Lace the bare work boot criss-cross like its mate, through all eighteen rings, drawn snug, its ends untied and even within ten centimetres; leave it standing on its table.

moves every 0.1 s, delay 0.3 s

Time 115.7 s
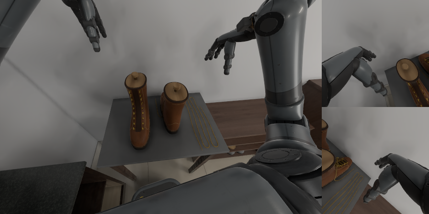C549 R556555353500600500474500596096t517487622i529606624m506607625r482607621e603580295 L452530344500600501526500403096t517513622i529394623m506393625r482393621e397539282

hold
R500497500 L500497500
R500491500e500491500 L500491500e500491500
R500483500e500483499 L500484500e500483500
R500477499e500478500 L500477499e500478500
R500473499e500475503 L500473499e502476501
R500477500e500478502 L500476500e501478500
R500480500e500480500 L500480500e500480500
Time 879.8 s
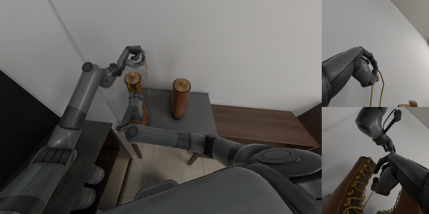C549 R467610361504534594501406534002t517533607i525559609m506544575r487540566e555614291 L482559378596518521497584445000t516462609i524450608m506456565r487458558e412596274

R496494504507499503500e494495507
R498498502503499501500
R500499501
hold
hold
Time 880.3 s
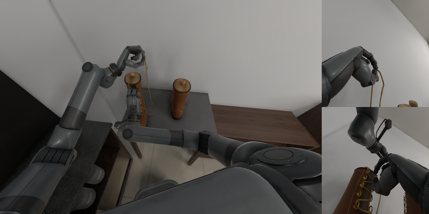C549 R463604364498511599511401511002t517533607i525559609m506544575r487540566e550612295 L482559378596518521497584445000t516462609i524450608m506456565r487458558e412596274

hold
hold
hold
hold
hold
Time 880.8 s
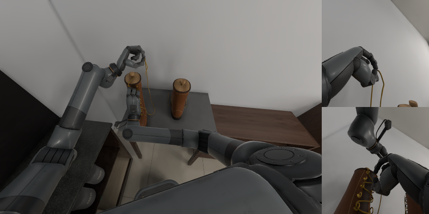C549 R463603365497510599511401510002t517533607i525559609m506544575r487540566e550611295 L482559378596518521497584445000t516462609i524450608m506456565r487458558e412596274

hold
hold
hold
R500500503
R500500506500501501500
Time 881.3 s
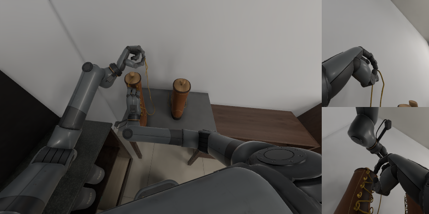C549 R463604365497510599511401511002t517533607i525559609m506544575r487540566e550611295 L482559378596517521497584445000t516462609i524450608m506456565r487458558e412596274

R500501510
R500501512
R500501512
R500501509
R500500506
R500500503
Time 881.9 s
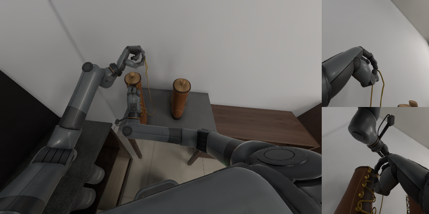C549 R463604369498510599512401510002t517533607i525559609m506544575r487540566e548611296 L482559378596517521497584445000t516462609i524450608m506456565r487458558e412596274

hold
hold
hold
hold
hold
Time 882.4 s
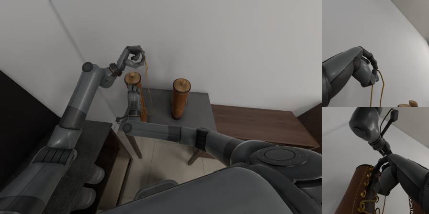C549 R463604372498510599512401510002t517533607i525559609m506544575r487540566e548610297 L482559378596518521497584445000t516462609i524450608m506456565r487458558e412596274

Rt501502501i500497500
Rt501504501i500495500
Ri499495500
Rt500504500i500495500
Rt500504500i500495500
Ri500495499
Rt500504500i500495499
Rt500505499i500496498
hold
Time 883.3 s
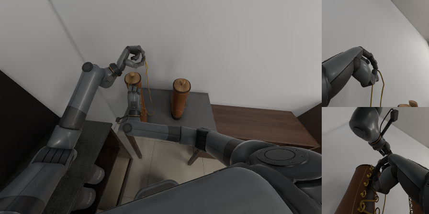C549 R463604372498510599512401510000t517538608i524552609m506544575r487540566e548610297 L482559378596517521497584445000t516462609i524450608m506456565r487458558e412596274

Rt500503498i500497498
Rt501505497i500495497m500500498r500500498
Rt501506496i500494496m500500497r500500497
hold
Rm500500497r500500497
Rm500500497r500500497
Rm500500497
Rm500500497r500500497
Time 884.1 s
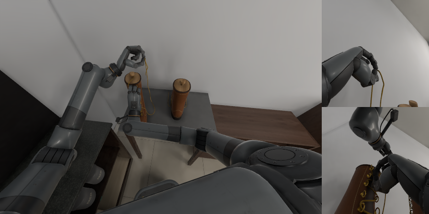C549 R463604372498510599512401510000t517540609i524551610m506544572r487540564e548610297 L482559378596517521497584445000t516462609i524450608m506456565r487458558e412596274

Rm500500497
Rm500500497r500501497
Rm500500497
Rm500500497r500501498
Rr500501499
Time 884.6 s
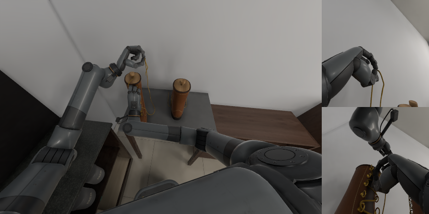C549 R463604372498510599512401510000t517540609i524551610m506544567r487540560e548610297 L482559378596517521497584445000t516462609i524450608m506456565r487458558e412596274

R501501499m500501498r500501499
R501503498r500501499
R502504498r500501499
R501504498
R501504498
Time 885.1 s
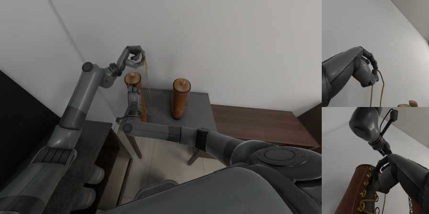C549 R463605371498510599512401510000t517540609i524551610m506545564r487542557e548610297 L482559378596517521497584445000t516462609i524450608m506456565r487458558e412596274

R500504498
R500505498
R499505498
R499505498
R500504498
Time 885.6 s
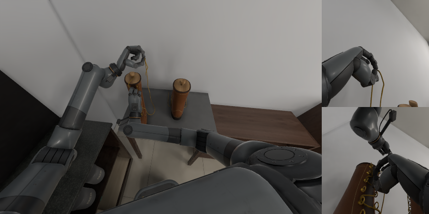C549 R463607370498510599512401510000t517540609i524551610m506545563r486543556e548611296 L482559378596518521497584445000t516462609i524450608m506456565r487458558e412596274

R500504498
R500504499
hold
hold
hold
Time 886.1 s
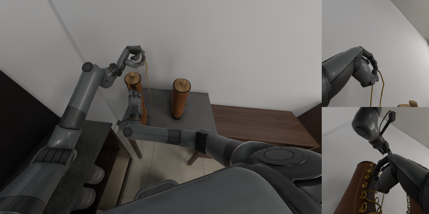C549 R463609369498510599512401510000t517540609i524551610m506545563r486543556e547611295 L482559378596518521497584445000t516462609i524450608m506456565r487458558e412596274

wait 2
Rt501504497i500497497m500499502r500499502
Rt500499498i500503498m500500506r500498506
Rt500495499i501507499m500499510r500499506
Rt500494500i501508500m500501507r500499506
Rm500500506r500500506
Rm500500503r500499504
Rm500499502
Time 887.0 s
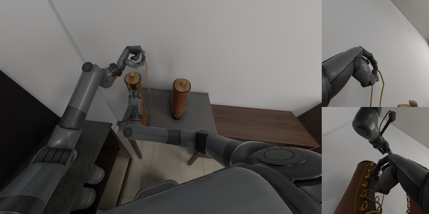C549 R463610369498510599512401510000t517537607i525555608m506544571r487541562e547612295 L482559378596517521497584445000t516462609i524450608m506456565r487458558e412596274

hold
Ri500499500
R500500499
R500500498
R500500496
R501501492499499500500e505500500
R502502488496498499500
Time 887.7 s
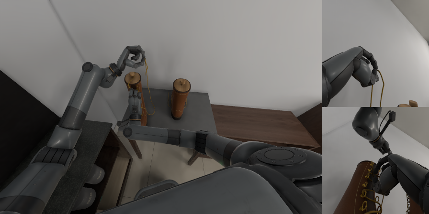C549 R463610369498510599512401510001t517533608i525559609m506544575r487540566e547612295 L482559378596517521497584445000t516462609i524450608m506456565r487458558e412596274

R503503488492496497500
R504505490488493496500
R504508492486492496500
R504509493484492496500
R503510497484491495500e523495502
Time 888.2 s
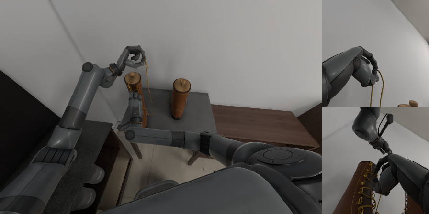C549 R464612364494519598509402520001t517533608i525558609m506544575r487540566e552613294 L482559378596517521497584445000t516462609i524450608m506456565r487458558e412596274

R502511500485491495500
R501509502486492496500
R500508502488494496500
R500505502493496497500
R501502501497498499500
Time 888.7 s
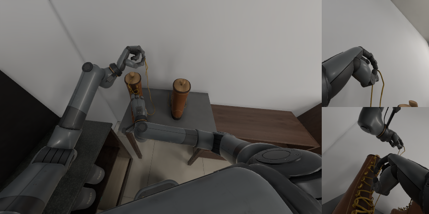C549 R465618362482547586496412548001t517533608i525558609m506544575r487540566e564612293 L482559378596517521497584445000t516462609i524450608m506456565r487458558e412596274

R500501500498499500500
hold
R500500500
hold
hold
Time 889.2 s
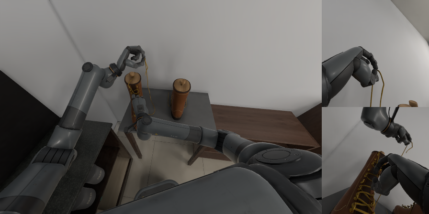C549 R465621362479557580491418556001t517533608i525558609m506544575r487540566e567610294 L482559378596517521497584445000t516462609i524450608m506456565r487458558e412596274

R499502502
R498504505
R497506508500500499500
R497507509
R498506507
R499504505
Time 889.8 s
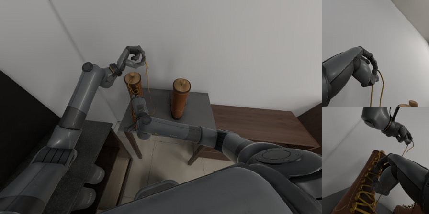C549 R464621363479557580491418556001t517533608i525558609m506544575r487540566e567610294 L482559378596518521497584445000t516462609i524450608m506456565r487458558e412596274

hold
R500500501
hold
hold
hold
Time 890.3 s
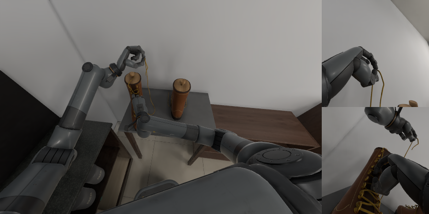C549 R464624367479557580490418556001t517533608i525558609m506544575r487540566e565610295 L482559378596518521497584445000t516462609i524450608m506456565r487458558e412596274

hold
R500500501
R499501502
R499501502
R499501502
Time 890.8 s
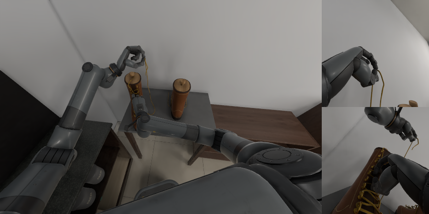C549 R464624367479557580490418556001t517533608i525558609m506544575r487540566e565610295 L482559378596518521497584445000t516462609i524450608m506456565r487458558e412596274

R499502502t500501500
R499502502
R500500500
Ri500501500
hold
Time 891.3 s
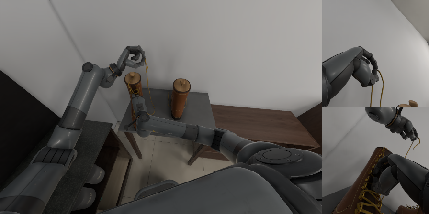C549 R463625368479557580490418556001t517534608i525558609m506544575r487540566e564610295 L482559378596518521497584445000t516462609i524450608m506456565r487458558e412596274

hold
hold
hold
hold
hold
R500501501
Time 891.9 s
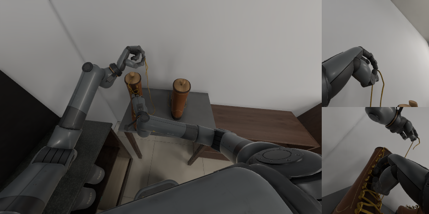C549 R463625367479557580490418556001t517534608i525559609m506544575r487540566e564610295 L482559378596517521497584445000t516462609i524450608m506456565r487458558e412596274

R500501502i500500501
R500501502
hold
R499502502i500499500
Rt500505500i499495500
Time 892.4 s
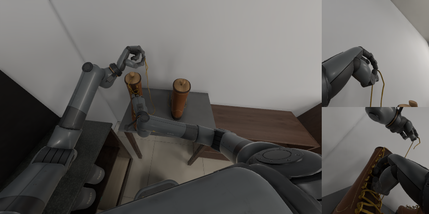C549 R463625368479557580490418556001t517534608i525559609m506544575r487540566e564610295 L482559378596517521497584445000t516462609i524450608m506456565r487458558e412596274

hold
R500502503i499495500
Rt500504500i499495500
Ri499495499
Rt500504500i500495499
Rt500504500i500495498
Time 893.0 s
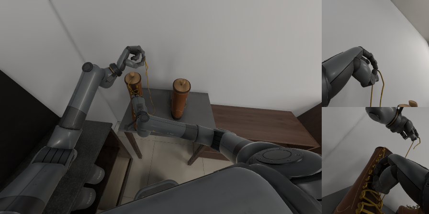C549 R463625368479557580490418556000t517538608i525553609m506544575r487540566e564610296 L482559378596517521497584445000t516462609i524450608m506456565r487458558e412596274

R500502503t500500499i500499499
Rt501503498i500496498m500500499r500500499
Rt501506497i499494496m500500497r500500497
Rt501507497i499493496
Rm500500497r500500497
Rm500500497r500500497
Rm500500497r500500497
R500502503m500500497r500500497
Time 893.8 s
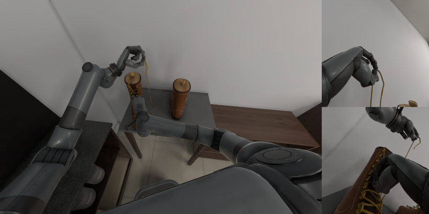C549 R463625368479557580490418556000t517540608i524549608m506544572r487540564e564610296 L482559378596517521497584445000t516462609i524450608m506456565r487458558e412596274

Rm500500497r500500497
Rm500500497
Rm500500497r500501498
Rm500500497r500501498
hold
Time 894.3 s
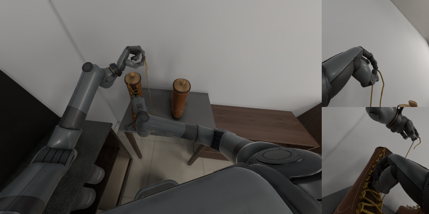C549 R463625368479557580490418556000t517540608i524549608m506544568r487540559e564610296 L482559378596517521497584445000t516462609i524450608m506456565r487458558e412596274

R501502503500501499500m500501498r500501499
R501501502499502498500
R501500501499503497500r500502499
R502500500498504496500
R502500500498505496500
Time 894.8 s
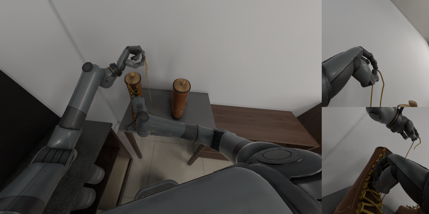C549 R463625368480557580490418556000t517540608i524549608m506545564r487542557e564610296 L482559378596517521497584445000t516462609i524450608m506456565r487458558e412596274

R503500500498506495500
R503500500498506495500
R502500499498505496500
R502500499499504496500
R503500499499504497500
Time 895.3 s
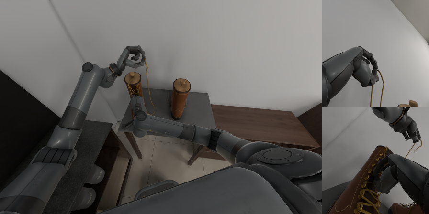C549 R464625367492561579488421560000t516541607i524549608m506545563r486543556e561610295 L482559378596517521497584445000t516462609i524450608m506456565r487458558e412596274

R502500500499503498500
R501500500
hold
hold
hold
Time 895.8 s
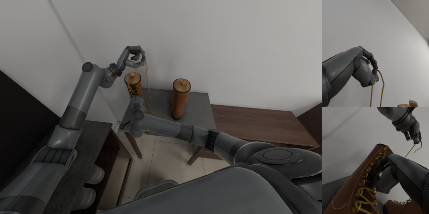C549 R466625367500563578488423563000t516541607i524549608m506545563r486543556e558611295 L482559378596518521497584445000t516462609i524450608m506456565r487458558e412596274

hold
hold
hold
hold
hold
hold
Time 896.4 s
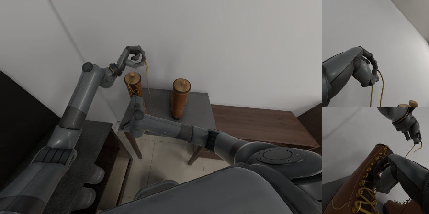C549 R466625367500563578488423563000t516541607i524549608m506545563r486543556e558611295 L482559378596517521497584445000t516462609i524450608m506456565r487458558e412596274

hold
R501499497
R501497495t503504498i500497497m500500501r500499501
R501495493503498500500t502499499i500502499m500499505r500498505
R501493493507496501500t502495500i501508500m500500508r500499507
R501492496511494503500t501494501i501508501m500501508r500498509
R499491498514492504500m500500506
R499492500515491504500m500499504
R499493500514491503500m500499503
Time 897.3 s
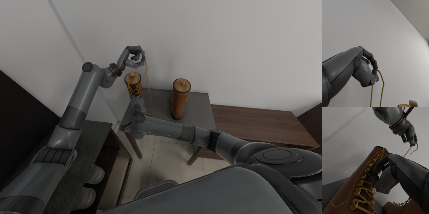C549 R466623364498559581487420558000t517540607i524552608m506544568r487541560e561611295 L482559378596517521497584445000t516462609i524450608m506456565r487458558e412596274

R499494500510493503500t500499500
R500496500507495502500
hold
R500499500
hold
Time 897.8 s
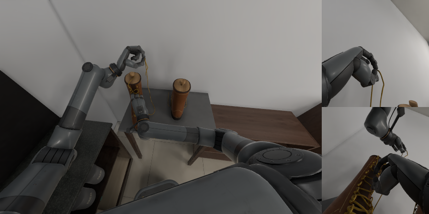C549 R465618365482538591486408535000t517535608i525558609m506544575r487540566e566609295 L482559378596518521497583445000t516462609i524450608m506456565r487458558e412596274

hold
R499501503500501501500
R498503506500502502500
R497504508500503502500
R496505509499503502500
R497504508499502502500
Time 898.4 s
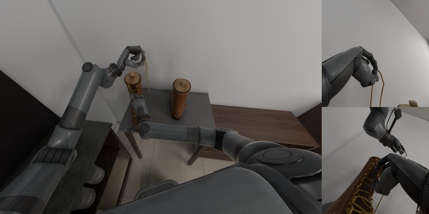C549 R465617365480534592486406532000t517534608i525558609m506544575r487540566e566609296 L482559378596518521497584445000t516462609i524450608m506456565r487458558e412596274

R499502505
R500501502
Re499498503
hold
hold
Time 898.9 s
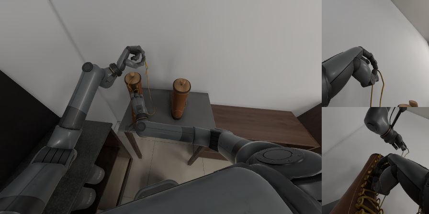C549 R464619369482534592491406533000t517534608i525558609m506544575r487540566e562610296 L482559378596517521497583445000t516462609i524450608m506456565r487458558e412596274

hold
R500500501
R500500502
R499500503
R499501503
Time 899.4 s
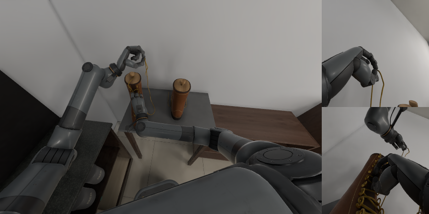C549 R463620369482535592490406533000t517534608i525558609m506544575r487540566e562609296 L482559378596518521497584445000t516462609i524450608m506456565r487458558e412596274

R500500500
hold
hold
hold
hold
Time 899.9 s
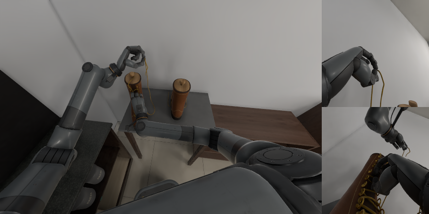C549 R463620370482535592490406533000t517534608i525558609m506544575r487540566e562609297 L482559378596517521497584445000t516462609i524450608m506456565r487458558e412596274

R500500500i500501500
hold
R500500501t501500500
R500501502
R500501503
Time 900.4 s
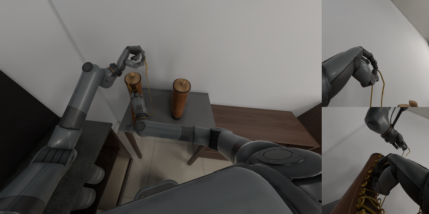C549 R463620370482535592490406533000t517534608i525558609m506544575r487540566e562609297 L482559378596517521497584445000t516462609i524450608m506456565r487458558e412596274

R499501503
hold
R499501504
Rt500505500i499495500
hold
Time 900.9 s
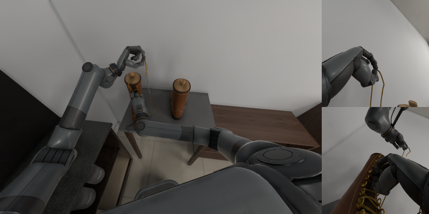C549 R463620370482535592490406533000t517534608i525558609m506544575r487540566e561609297 L482559378596518521497584445000t516462609i524450608m506456565r487458558e412596274

hold
R500502503t500504500i499495500
R500502503i499495500
Rt500503500
R500502504t501504500i500495498
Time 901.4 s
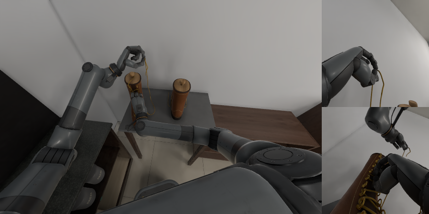C549 R463620371482535592490406533000t517539607i525554609m506544575r487540566e561609297 L482559378596517521497584445000t516462609i524450608m506456565r487458558e412596274

hold
R500502504500501500500t501501499i500498498
Rt501503498i500496497m500500498r500500499
R500502505t501505497i499493496m500500497r500500497
Rt501506497i499493496
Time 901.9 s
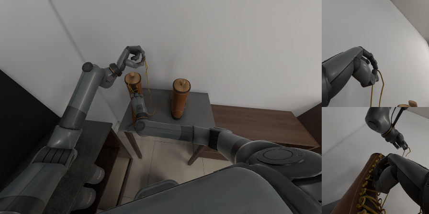C549 R463620371482534592491406533000t517540608i524551610m506544575r487540566e561609297 L482559378596518521497584445000t516462609i524450608m506456565r487458558e412596274

Rm500500497r500500497
Rm500500497r500500497
Rm500500497
Rm500500497r500500497
Rm500500497r500500497
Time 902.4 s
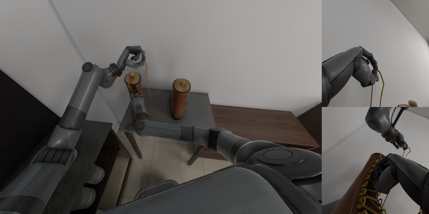C549 R463620371482534592491406533000t517540607i524551609m506544571r487540563e561609297 L482559378596517521497584445000t516462609i524450608m506456565r487458558e412596274

Rm500500497
Rm500500497r500501498
Rm500500497r500501498
hold
Rm500501498r500501499
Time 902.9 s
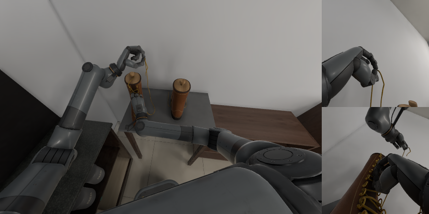C549 R463620371482534592491406533000t517540607i524551609m506544567r487540559e561609297 L482559378596517521497584445000t516462609i524450608m506456565r487458558e412596274

hold
R500502504500500500500r500502499
R500501503500499500500
R500501502499498501500
R500501501498497501500
